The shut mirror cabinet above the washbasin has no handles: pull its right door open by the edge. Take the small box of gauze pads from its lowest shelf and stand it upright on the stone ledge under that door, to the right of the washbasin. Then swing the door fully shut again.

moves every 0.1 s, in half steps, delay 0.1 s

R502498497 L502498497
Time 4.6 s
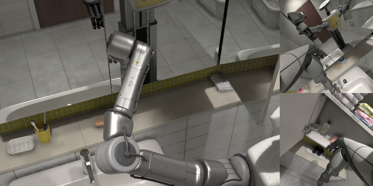C546 R641771581500600500475500597104t509490633i525612635m507613635r489613631e727752536 L476749523500600500525500403104t509510633i525388635m507387635r489387631e478733416

L502500497501500498500
L504504498504498493500
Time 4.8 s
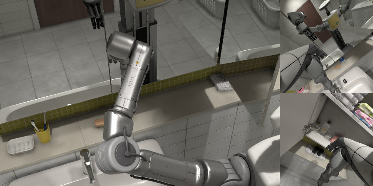C546 R641771581500600500475500597104t509490633i525612635m507613635r489613631e727752536 L476749523500600500525500403104t509510633i525388635m507387635r489387631e478733416

L504512498507496485500t500499500i500501500m500501500r500501500
L504518498508492479500
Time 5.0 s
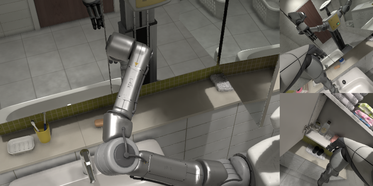C546 R641771581500600500475500597104t509490633i525612635m507613635r489613631e727752536 L476750523503600502526501403104t509510633i525388635m507387635r489387631e477734416

L501524498512490472500t500496501i500502501m500502500r500501500
L501526498514490469500t500499500i500501500r500501500
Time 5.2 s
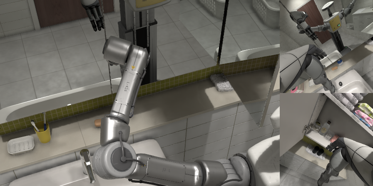C546 R641771581500600500475500597104t509490633i525612635m507613635r489613631e727752536 L477752523512599505529501404104t509509633i525389635m507388635r489388631e475737415

L504530498516490465500r500501500
L504530498514488464500r500501500
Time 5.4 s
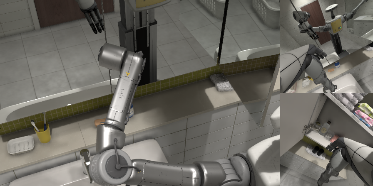C546 R641771581500600500475500597104t509490633i525612635m507613635r489613631e727752536 L477755524523597511533503406101t509507634i525390635m507389635r489388631e472744413

L505532499514488464500r500501500
L505532499515490467500i500501500m500501500r500501500
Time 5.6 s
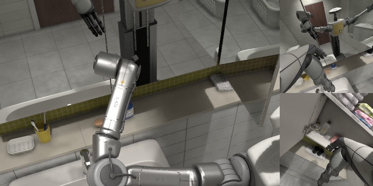C546 R641771580500600500475500597104t509490633i525612635m507613635r489613631e727752536 L478758524535592518538504407102t509508633i525390635m507389635r489389631e469752412

L507532500515490467500
L507532500513488466500t500499500m500501500r500501500
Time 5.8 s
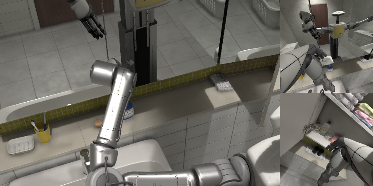C546 R641771581500600500475500597104t509490633i525612635m507613635r489613631e727752536 L479762524545586524541504409101t509508633i525391635m507390635r489389631e466761411

L507532500514488464500m500501500e491576483
L505532499516490465500t500499500m500501500r500501500e495574485
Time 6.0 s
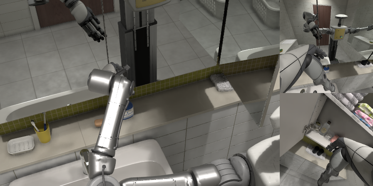C546 R641771581500600500475500597104t509490633i525612635m507613635r489613631e727752536 L480765525554579530546503411100t509507633i525391635m506390635r489390631e465770410

L507532497516490465500r500501500
L508534498513490466500t500499500i500501500m500501500r500501500
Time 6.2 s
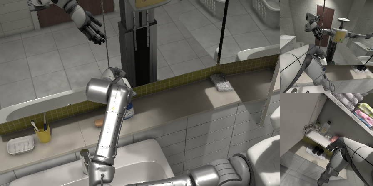C546 R641771581500600500475500597104t509490633i525612635m507613635r489613631e727752536 L480768525562569537549502413099t509507633i525391635m506391635r489390631e464778407

L510536499513488466500r500501500
L509534501514488464500t500499500i500501500m500501500r500501500
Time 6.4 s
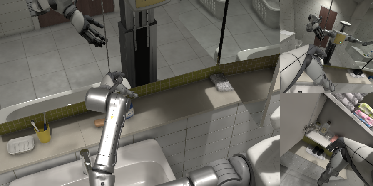C546 R641771580500600500475500597104t509490633i525612635m507613635r489613631e727752536 L481771526568559543553500415098t509506633i525392635m506391635r489391631e464786406

L509534501516490465500m500501500
L509534501515490467500t500499500i500501500m500501500r500501500
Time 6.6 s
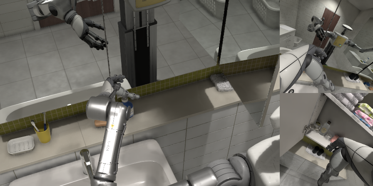C546 R641771581500600500475500597104t509490633i525612635m507613635r489613631e727752536 L482775526573547549557498418097t509505633i525392635m506392635r489391631e465795404

L510534499515488467500m500501500
L510534499514488464500m500501500r500501500
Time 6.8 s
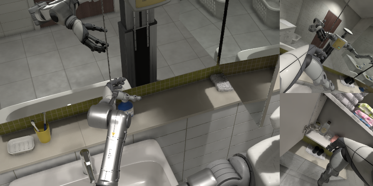C546 R641771581500600500475500597104t509490633i525612635m507613635r489613631e727752536 L482778527576536554559495420096t510505633i525393635m506392635r489392631e467803402

L512534500514490464500
L511534502513490466500
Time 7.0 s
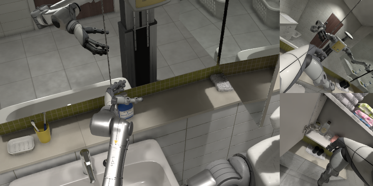C546 R641771580500600500475500597104t509490633i525612635m507613635r489613631e727752536 L483781527578522559562492422095t510505633i525393635m506393635r489392631e470810400

R503500499 L509534505513490466500e526562492
L507534509513490463500t500499500i500501500m500501500r500501500
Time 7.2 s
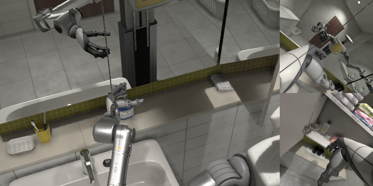C546 R641771580500600500475500597104t509490633i525612635m507613635r489613631e727752536 L484784528577510563563488424095t510505633i525393635m506393635r489393631e472817398

L506532513511492462500
L505532515510492464500
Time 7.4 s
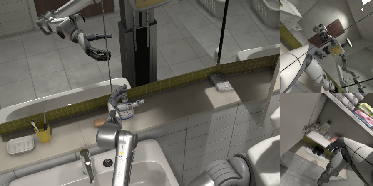C546 R641771581500600500475500597104t509490633i525612635m507613635r489613631e726752536 L484787529576497565564482425094t510504633i525394635m506393635r489393631e475824398

L504532516510494464500
L504532516508494463500
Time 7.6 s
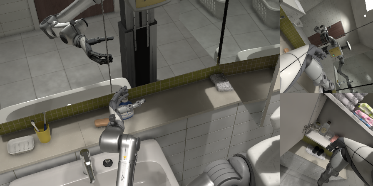C546 R641771581500600500475500597104t509490633i525612635m507613635r489613631e726752536 L485790531573485567563477426093t510504634i525394635m506394635r489393631e479831399

L506532517508494463500
L506532517508492463500
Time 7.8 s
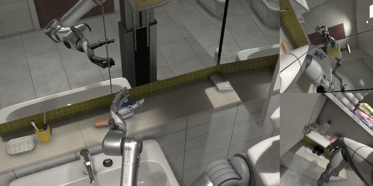C546 R641771581500600500475500597104t509490633i525612635m507613635r489613631e726752536 L485793533569473568561471426093t510504634i525394635m506394635r489393631e483839401

L506532517509492461500
L506530517509494461500m500501500r500501500
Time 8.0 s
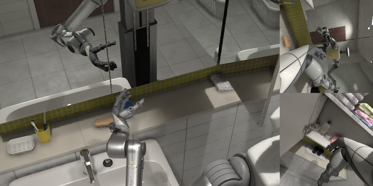C546 R641771581500600500475500597104t509490633i525612635m507613635r489613631e726752536 L485796535562462568559465427093t510504634i525394635m506394635r489393631e488847405

L505530519508494463500
L505532519508492463500
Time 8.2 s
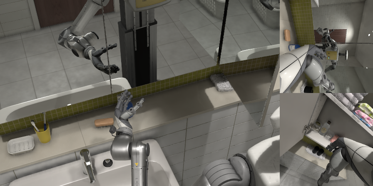C546 R641771581500600500475500597104t509490633i525612635m507613635r489613631e726752536 L485799537555451568555459427093t510504634i525394635m506394635r489394631e495856409

L508532519508492463500
L508530519508494463500t500499500i500501500
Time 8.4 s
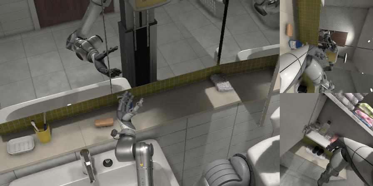C546 R641771581500600500475500597104t509490633i525612635m507613635r489613631e726752536 L485803539545442568551454427093t510504634i525394635m506395635r489394631e504863414

L508528519510494464500
L506530517509494461500
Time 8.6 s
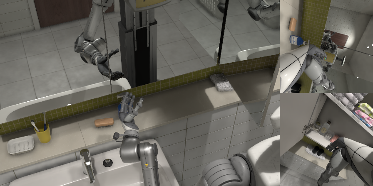C546 R641771581500600500475500597104t509490633i525612635m507613635r489613631e726752536 L485806542536435567546450427092t510503634i525395635m506395635r489394631e513869419

L506528517509492461500
L508530519508492463500m500501500r500501500
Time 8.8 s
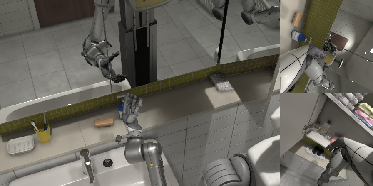C546 R641771581500600500475500597104t509490633i525612635m507613635r489613631e727752536 L485808544525428565541447426091t510503634i525395635m506395635r489394631e522874425

L507528520508494463500e587520552
L507528520508494463500e584512550
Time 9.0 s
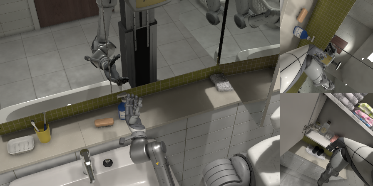C546 R642771581500600500475500597104t509490633i525612635m507613635r489613631e727752536 L485812546513424564535444425091t510503634i525395635m506395635r489395631e533878431

L506526517510494464500
L505524515508494467500
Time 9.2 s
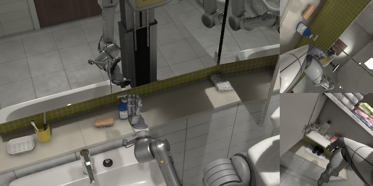C546 R642771581500600500475500597104t509490633i525612635m507613635r489613631e727752536 L485815548501421561529442424091t510503634i525395635m506395635r489395631e541879436

L503518511507494474500
L502512508504496481500e541498529
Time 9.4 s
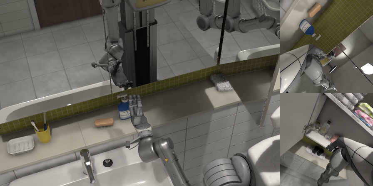C546 R642771581500600500475500597104t509490633i525612635m507613635r489613631e727752536 L485817550491420559524441423091t510503634i525395635m506395635r489395631e550880441

L501506503502498489500e515500514
hold
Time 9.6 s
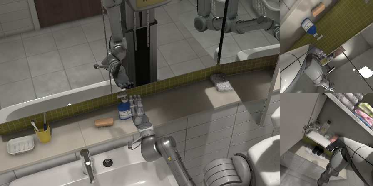C546 R642771581500600500475500597104t509490633i525612635m507613635r489613631e727752536 L486818551486420558522441422091t510503634i525395635m506395635r489395631e555879444

hold
hold
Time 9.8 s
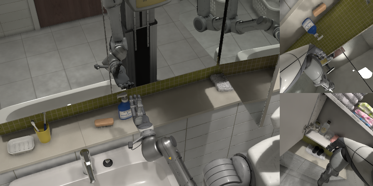C546 R642771581500600500475500597104t509490633i525612635m507613635r489613631e727752536 L485818551485420558521440423091t510503634i525395635m506395635r489395631e556880444

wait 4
L499496495
hold
